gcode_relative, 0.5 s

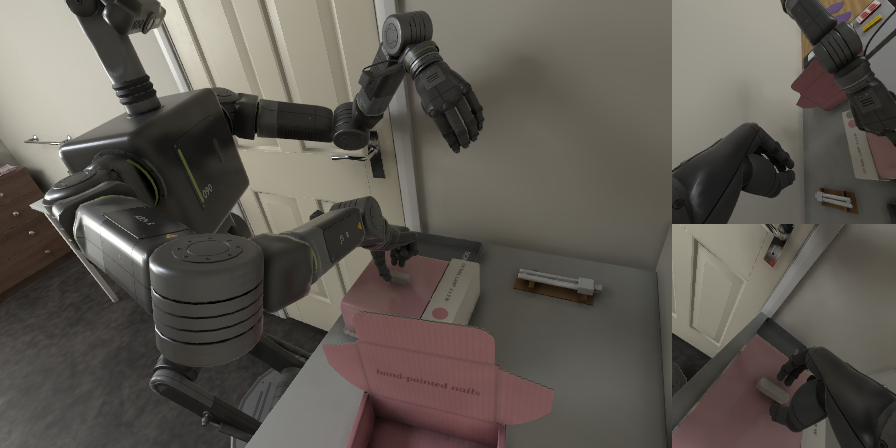R 404 -29 920, 1 0 -100, 40 92 0, 33, tips 15 23 125, 23 71 126, 6 70 125, -10 40 67, -22 39 60. L 549 29 1154, 36 -3 -93, -12 99 -8, 0, tips 15 -37 124, 21 -51 126, 4 -53 126, -12 -53 122, -27 -54 110. Base. Camera 491 -612 1431, -25 81 -54, 96 16 -22

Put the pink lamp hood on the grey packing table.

T1 G91 G1 X0.0 Y2.5 Z-12.1 A0.0 B0.0 C0.0 S21.6
T1 M100 (thumb) 0.0 6.2 0.0
T1 M100 (index) 0.1 -5.7 -0.2
T1 M100 (middle) 0.0 -5.2 -0.1
T2 G91 G1 X15.3 Y-0.6 Z-20.7 A4.0 B2.5 C3.7 S0.4
T2 M100 (thumb) 1.0 -10.1 -2.6
T2 M100 (index) 0.2 5.4 -2.2
T2 M100 (middle) 0.0 2.9 -1.0
